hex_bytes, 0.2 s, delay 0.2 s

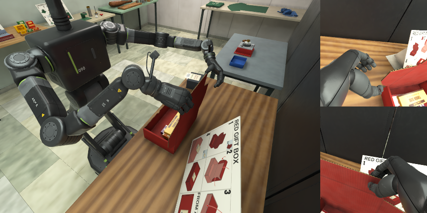R 92 392 402, 45 84 30, 81 -24 -53, 0, tips 15 40 123, 21 53 125, 4 52 124, -13 50 122, -27 51 109. L 274 502 679, -44 62 -65, -86 -10 49, 50, tips 15 -15 125, 21 -80 126, 4 -79 125, -12 -80 121, -28 -82 110. Base. Camera 712, -1 71 70, 100 1 0

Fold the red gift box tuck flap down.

80574D7F55F27FE6D0FFD8008008008008008008008008008008008007FE7ED7F58048058008008008007B6800800800800800800800800800800800800800800800800800800
